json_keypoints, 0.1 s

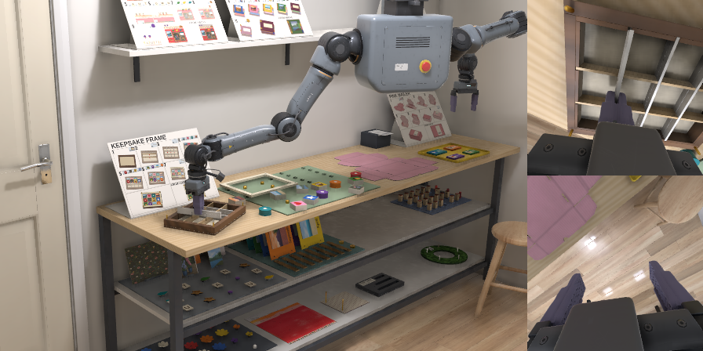R 389 -533 304, 0 0 -100, 0 -100 0, 94. L 5 764 57, -2 -2 -100, 77 -64 0, 3. Base. Camera -2386 1228 908, 92 -27 -28, -28 -96 1
{"right": {"points": [388.6, -532.6, 423.7, 388.6, -475.7, 303.6, 388.5, -589.7, 303.7]}, "left": {"points": [7.5, 766.9, 177.2, 13.8, 756.7, 57.2, -4.2, 771.6, 57.3]}, "base": [0.0, 0.0, 0.000]}

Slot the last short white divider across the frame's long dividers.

{"left": {"points": [8.7, 767.4, 173.2, 13.9, 758.4, 53.2, -1.8, 771.3, 53.3]}}
